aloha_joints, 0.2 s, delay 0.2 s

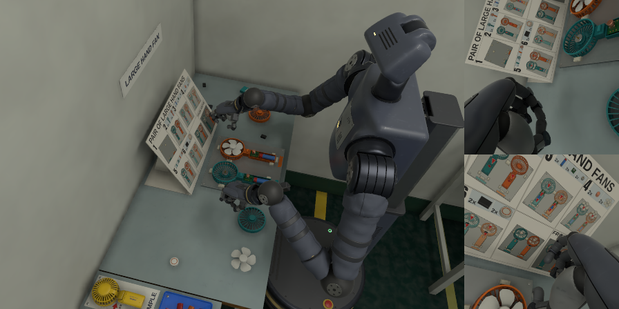R joints 22 21 -30 115 0 -97 49, 524 -177 137, 3 -1 -100, 95 -31 3, 23, tips 16 20 106, 16 74 108, 6 43 74, -10 40 66, -21 39 60. L joints -4 29 -14 136 22 -77 -18, 420 186 138, 28 21 -94, -70 71 -5, 0, tips 17 -40 106, 20 -52 107, 7 -44 68, -10 -42 60, -21 -41 55. Torso joints 750. Base. Camera 345 825 1169, 8 -64 -76, -98 -20 6
[-0.062, 0.510, -0.252, 2.378, 0.386, -1.347, -0.306, 0.00, 0.017, -0.040, 0.106, 0.020, -0.052, 0.107, 0.007, -0.044, 0.068, -0.010, -0.042, 0.060, -0.021, -0.041, 0.055, 0.377, 0.359, -0.522, 2.004, -0.006, -1.698, 0.848, 0.24, 0.016, 0.020, 0.106, 0.016, 0.074, 0.108, 0.006, 0.043, 0.074, -0.010, 0.040, 0.066, -0.021, 0.039, 0.060, 0.750, 0.000, 0.000, 0.000]

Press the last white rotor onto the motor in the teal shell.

[-0.057, 0.507, -0.258, 2.377, 0.381, -1.350, -0.305, 0.00, 0.018, -0.042, 0.105, 0.020, -0.051, 0.107, 0.007, -0.044, 0.068, -0.010, -0.042, 0.060, -0.021, -0.041, 0.055, 0.375, 0.361, -0.520, 2.004, -0.005, -1.696, 0.848, 0.24, 0.016, 0.020, 0.106, 0.016, 0.074, 0.108, 0.006, 0.043, 0.074, -0.010, 0.040, 0.066, -0.021, 0.039, 0.060, 0.750, 0.000, 0.000, 0.120]
